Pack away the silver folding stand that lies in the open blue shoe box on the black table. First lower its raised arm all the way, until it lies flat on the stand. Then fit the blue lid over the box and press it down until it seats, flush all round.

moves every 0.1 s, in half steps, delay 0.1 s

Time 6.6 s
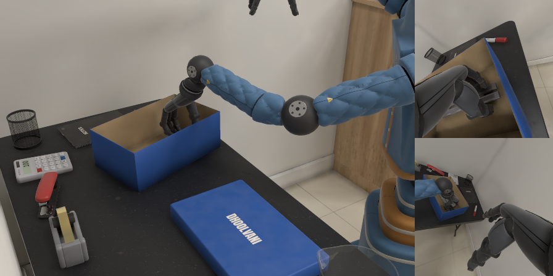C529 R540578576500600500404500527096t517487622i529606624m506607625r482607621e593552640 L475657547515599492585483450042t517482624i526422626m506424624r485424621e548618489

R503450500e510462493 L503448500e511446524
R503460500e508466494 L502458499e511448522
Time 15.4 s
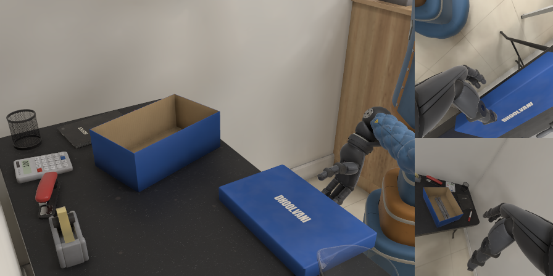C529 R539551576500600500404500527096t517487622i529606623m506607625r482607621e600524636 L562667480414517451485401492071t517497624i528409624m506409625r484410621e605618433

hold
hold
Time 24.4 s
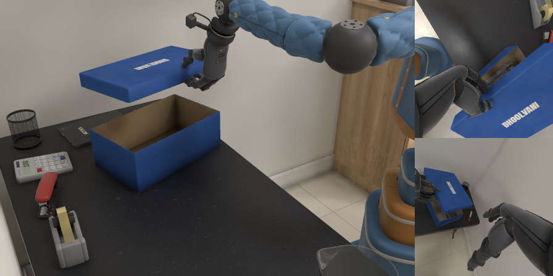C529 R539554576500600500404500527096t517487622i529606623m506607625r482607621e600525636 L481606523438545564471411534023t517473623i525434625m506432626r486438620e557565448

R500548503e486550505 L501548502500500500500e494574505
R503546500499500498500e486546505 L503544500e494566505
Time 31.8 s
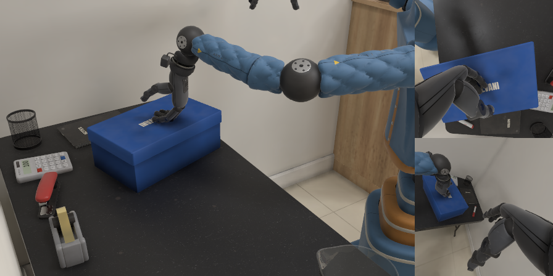C529 R540576576500600500404500527096t517487622i529606623m506607625r482607621e594549639 L455632531418551528452414516040t517484623i526424624m506430623r485424621e544594482

Lm500487503r500498501
Lm500486503
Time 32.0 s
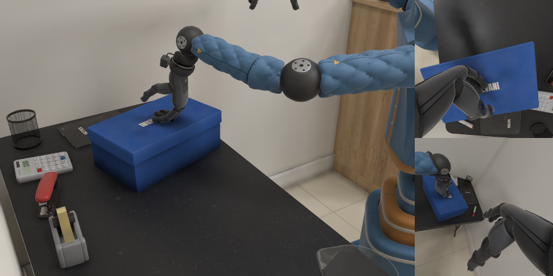C529 R540576576500600500404500527096t517487622i529606623m506607625r482607621e593549639 L455632531419551528451414516040t517484623i526424624m506430623r485425621e544594482

Lm500485503r500498501
Lm500483503r500498500
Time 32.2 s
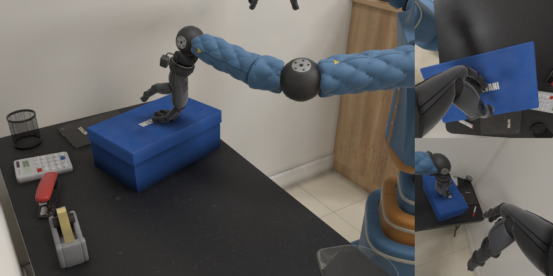C529 R540576576500600500404500527096t517487622i529606623m506607625r482607621e593549639 L455632531419551528451414516040t517484623i526424624m506430623r485424621e544594482

Lm500482503r500498500
L498518501i500499500m500481502r500498500
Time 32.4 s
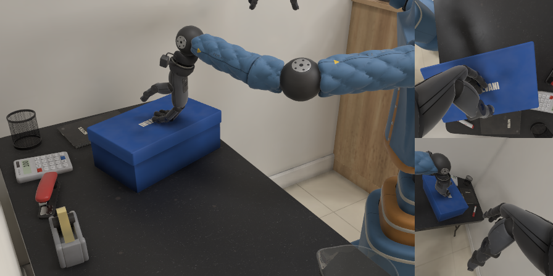C529 R540576576500600500404500527096t517487622i529606623m506607625r482607621e593549639 L455632531419551528451414516041t517484623i526424624m506429624r485423621e544594482

L500508500t500506500i501494500m500474501r499491500
L500492500t500511500i501488500m500466499r499488500
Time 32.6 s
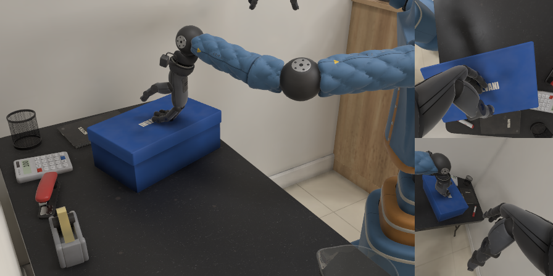C529 R540576576500600500404500527096t517487622i529606623m506607625r482607621e593549639 L455632531419551528451414516042t517484623i526423624m506428624r485422621e544594482

L503466498t500516500i501484500m500463498r499484499
L512440493t500518500i501486500m500457493r499485499
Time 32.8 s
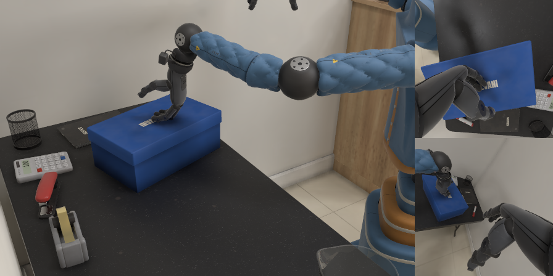C529 R539576576501600500404501527096t517487622i529606623m506607625r482607621e593549639 L454629531418551528452414516059t517491623i527415624m506415625r484414621e544593483

L523430480t500517499i502484500m500462489r499487500
L534428469t500514498i501487499m500491499r499488500
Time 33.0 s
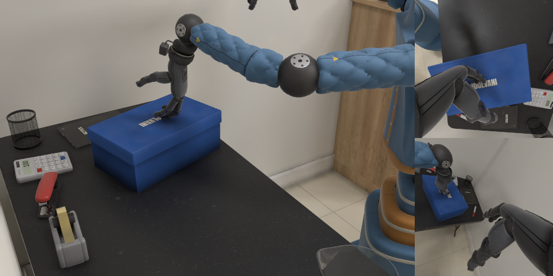C529 R539576576501600500404501527096t517487622i529606623m506607625r482607621e594549639 L455622530418551527452414516090t517502624i528406625m506386621r483404621e543591481

L543438460m500510505r499492500e502484446
L547442459i500497499m500518507r500495500e507482442
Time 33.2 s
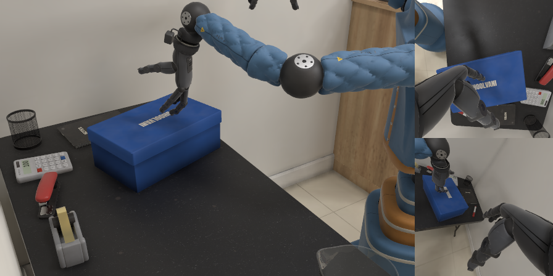C529 R540576576500600500404500527096t517487622i529606623m506607625r482607621e594549639 L460614525418550527452414516096t517511622i529396624m506380621r482395621e544588472

L541452464m500512504
L531464474r500499500
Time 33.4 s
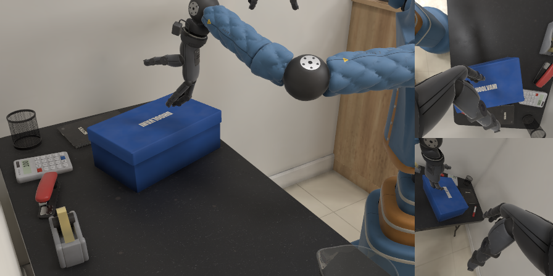C529 R540576576500600500404500527096t517487622i529606623m506607625r482607621e594549639 L464609521418550527453413516096t517513622i529396624m506390624r482394621e544587468

L518480487
Lm500501500
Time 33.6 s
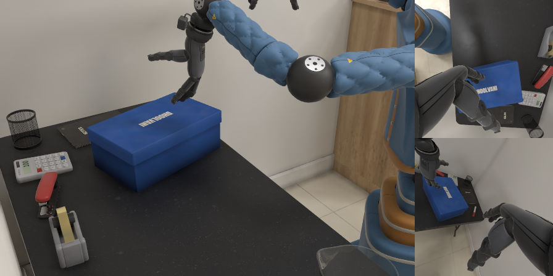C529 R540576576500600500404500527096t517487622i529606623m506607625r482607621e594549639 L467606519418550528453413516096t517513622i529394624m506392625r482393621e545586464

L503496500
hold
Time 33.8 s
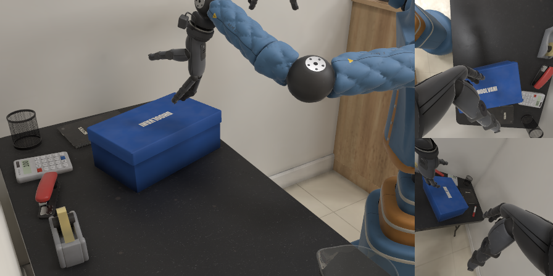C529 R539576576501600500404500527096t517487622i529606623m506607625r482607621e594549639 L467606519418550528452414516096t517513622i529394624m506393625r482393621e545586463

hold
L503498500
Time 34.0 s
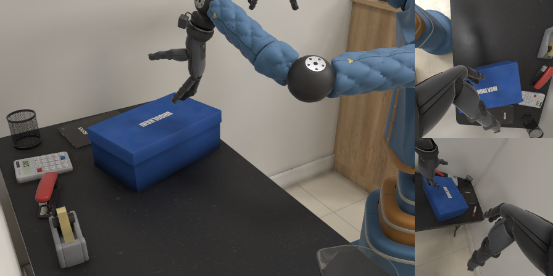C529 R539576576501600500404500527096t517487622i529606623m506607625r482607621e594549639 L467606519418550527452414516096t517513622i529394624m506393625r482393621e545586463

hold
hold
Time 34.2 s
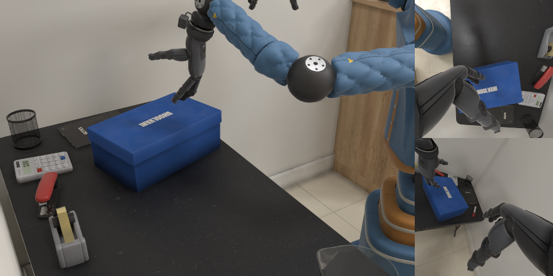C529 R539576576500600500404500527096t517487622i529606623m506607625r482607621e594549639 L467606519418550528452414516096t517513622i529394624m506393625r482393621e545586463

hold
hold
